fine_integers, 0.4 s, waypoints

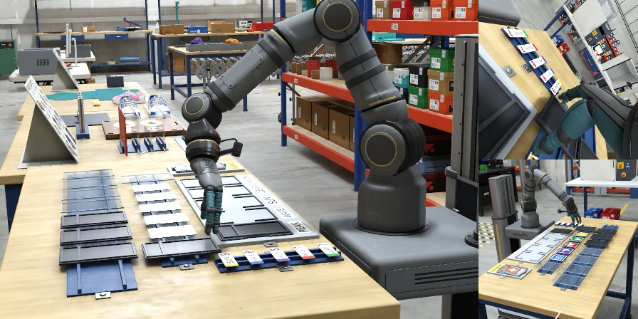R 424 1 43, 14 1 -99, 1 100 1, 81, tips 13 -10 103, 17 89 104, 3 90 105. Base. Camera 659 1269 423, -22 -95 -20, -97 23 -2
42409,82,4283,167,30014,210,8060,1316,-1018,10290,1737,8865,10437,334,8983,10498,0,0,0

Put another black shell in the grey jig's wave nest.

48081,2920,2793,153,30298,250,8060,1308,-1021,10287,1735,8957,10402,339,9005,10495,-7,-7,1
